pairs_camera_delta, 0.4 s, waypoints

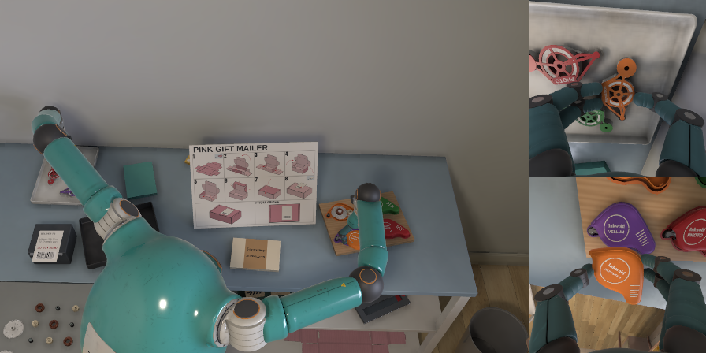R 300 198 1851, -1 62 79, 95 -23 20, 66, tips 0 -41 145, 12 39 147, -12 44 147. L -728 -60 2101, -2 61 79, 1 -79 61, 38, tips 0 28 130, 12 -27 131, -12 -27 131. Base. Camera 1652, 3 -62 -79

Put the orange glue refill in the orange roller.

R: position x=+0 y=+0 z=+0 grip=-15 thumb thumb_x=+0 thumb_y=+12 thumb_z=-1 index index_x=+0 index_y=-10 index_z=-1 middle middle_x=+0 middle_y=-9 middle_z=+0 | L: position x=+1 y=-13 z=-17 grip=-16 thumb thumb_x=+0 thumb_y=-3 thumb_z=-1 index index_x=+0 index_y=+4 index_z=-1 middle middle_x=+0 middle_y=+3 middle_z=-1 | base forward=+0 left=+0 turn_left=+0.0
